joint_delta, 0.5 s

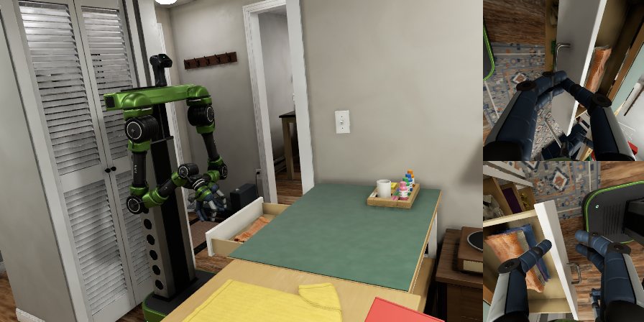R joints -11 -20 143 -11 -81 -165, 368 -182 832, 5 0 -100, -99 11 -5, 36, tips 0 -27 146, 12 26 147, -12 26 147. L joints -78 -23 126 -76 -84 -106, 317 8 811, 62 3 -78, 78 3 62, 0, tips 0 4 145, 12 -4 146, -12 -5 146. Torso joints 516. Base. Camera 1431 -1410 1437, -55 81 -22, 83 54 -12

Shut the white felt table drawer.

R500500500500500500501t500500500i500501500m500501500 L494498380471522621501t500499500i500502499m500501500 B500500500
